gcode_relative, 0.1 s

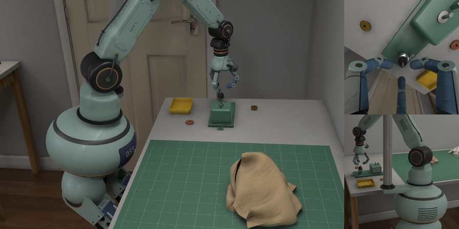R 308 363 875, 1 1 -100, -94 -34 -1, 40, tips 0 -28 133, 24 14 132, -24 14 132. Base. Camera 669 -1220 1549, -31 84 -44, 95 32 -5

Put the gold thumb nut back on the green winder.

G91 G1 X16.7 Y3.2 Z-3.5 A-0.2 B0.0 C-1.0 S40.5
